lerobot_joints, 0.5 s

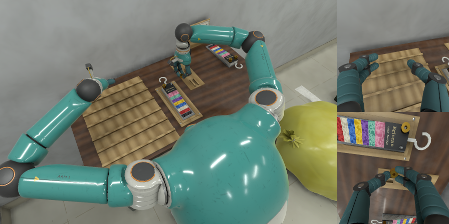R joints 96 63 -57 105 -85 101 -124, 482 -180 91, -1 0 -100, 99 14 -1, 8, tips 0 -13 145, 12 13 146, -12 12 146. L joints 94 85 -57 127 -115 62 -33, 558 193 185, 72 -23 -65, -30 -95 0, 63, tips 0 41 146, 12 -40 147, -12 -40 146. Torso joints 430. Base. Camera -96 240 811, 49 -28 -83, -53 -85 -3
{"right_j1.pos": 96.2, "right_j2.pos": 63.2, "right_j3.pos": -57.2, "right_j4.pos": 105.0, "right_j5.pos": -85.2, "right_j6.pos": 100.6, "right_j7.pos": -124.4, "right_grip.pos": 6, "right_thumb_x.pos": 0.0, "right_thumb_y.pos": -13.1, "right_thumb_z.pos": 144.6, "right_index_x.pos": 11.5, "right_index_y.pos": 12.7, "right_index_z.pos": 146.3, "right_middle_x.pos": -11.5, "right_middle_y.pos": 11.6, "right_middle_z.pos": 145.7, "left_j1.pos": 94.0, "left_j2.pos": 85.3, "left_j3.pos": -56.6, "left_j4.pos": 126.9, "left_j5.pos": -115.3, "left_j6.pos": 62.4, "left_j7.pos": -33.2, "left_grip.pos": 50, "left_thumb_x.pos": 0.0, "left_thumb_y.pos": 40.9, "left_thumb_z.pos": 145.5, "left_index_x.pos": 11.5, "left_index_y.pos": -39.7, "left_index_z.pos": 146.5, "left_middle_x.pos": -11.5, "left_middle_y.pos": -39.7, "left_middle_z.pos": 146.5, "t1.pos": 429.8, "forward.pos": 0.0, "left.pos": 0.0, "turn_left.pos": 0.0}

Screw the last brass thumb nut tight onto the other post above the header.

{"right_j1.pos": 99.1, "right_j2.pos": 54.1, "right_j3.pos": -60.0, "right_j4.pos": 97.1, "right_j5.pos": -88.0, "right_j6.pos": 100.2, "right_j7.pos": -169.1, "right_grip.pos": 0, "right_thumb_x.pos": 0.0, "right_thumb_y.pos": -6.6, "right_thumb_z.pos": 141.7, "right_index_x.pos": 11.5, "right_index_y.pos": 6.3, "right_index_z.pos": 143.4, "right_middle_x.pos": -11.5, "right_middle_y.pos": 7.5, "right_middle_z.pos": 143.8, "left_j1.pos": 94.0, "left_j2.pos": 85.3, "left_j3.pos": -56.5, "left_j4.pos": 126.9, "left_j5.pos": -115.2, "left_j6.pos": 62.3, "left_j7.pos": -33.3, "left_grip.pos": 50, "left_thumb_x.pos": 0.0, "left_thumb_y.pos": 41.1, "left_thumb_z.pos": 145.5, "left_index_x.pos": 11.5, "left_index_y.pos": -39.7, "left_index_z.pos": 146.5, "left_middle_x.pos": -11.5, "left_middle_y.pos": -39.7, "left_middle_z.pos": 146.5, "t1.pos": 429.6, "forward.pos": 0.0, "left.pos": 0.0, "turn_left.pos": 0.0}
